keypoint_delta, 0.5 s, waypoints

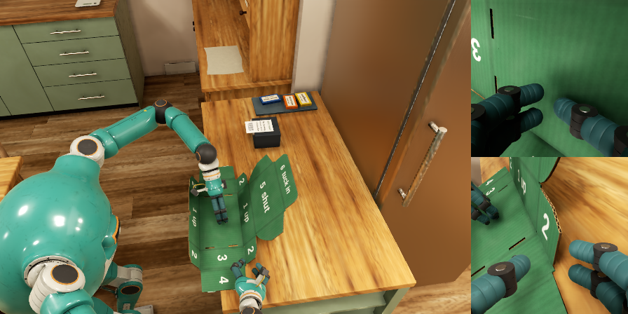R 14 1003 526, 0 47 88, 87 43 -23, 31, tips 0 -25 146, 12 24 146, -12 23 147. L -77 1025 721, 20 80 -57, -12 60 79, 8, tips 0 12 144, 12 -13 147, -12 -13 147. Base. Camera 1898, -2 71 71, 100 3 0

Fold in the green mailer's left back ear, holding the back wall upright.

R505504503501497503505506497t500499500i500499501m500500500 L499509499493513519499490486t500521506i500500500m500500500 B500500500
